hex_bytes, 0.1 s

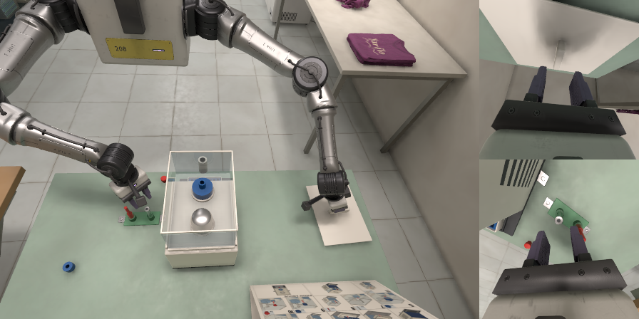R -257 738 361, 16 98 -14, -66 0 -75, 38. L 409 781 393, 47 88 6, -12 -1 99, 42. Base. Camera 877, 7 81 58, 100 -8 0

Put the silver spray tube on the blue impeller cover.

8008038518008008009968008008008008008008DE800800800
